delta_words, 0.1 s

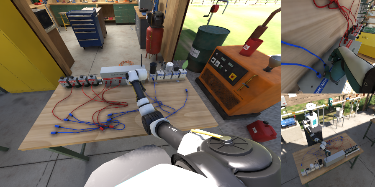R -62 564 632, 14 64 76, -93 34 -11, 9, tips 18 30 107, 18 64 108, 6 43 73, -10 41 62, -22 40 57. Base. Head -22 48. Camera 635, 0 75 66, 100 0 0

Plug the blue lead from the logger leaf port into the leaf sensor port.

R right 4 up 5 near 48 tipaway 0 close 1t500500500i500500500m500500501r500500501l500500502 B500500500
